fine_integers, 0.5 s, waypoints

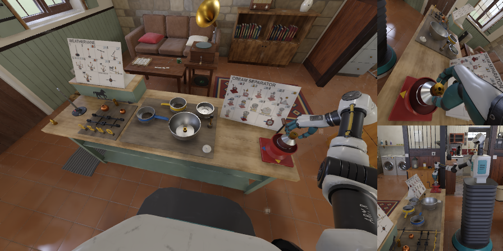R 518 -457 194, 0 0 -100, 34 94 0, 38, tips 15 20 125, 24 74 125, 7 73 125, -10 41 66, -21 39 60. Base. Camera 72 7 734, 61 11 -79, 17 -99 -1
51783,-45670,19448,-5373,-30942,-42,3830,1520,2025,12454,2381,7367,12540,663,7343,12545,-987,4054,6649,-2098,3871,5988,0,0,0

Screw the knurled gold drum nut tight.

52013,-45835,19448,-2312,-31302,-66,3874,1520,2053,12451,2385,7367,12538,665,7296,12565,-992,4070,6606,-2174,3970,5884,-28,-45,-9
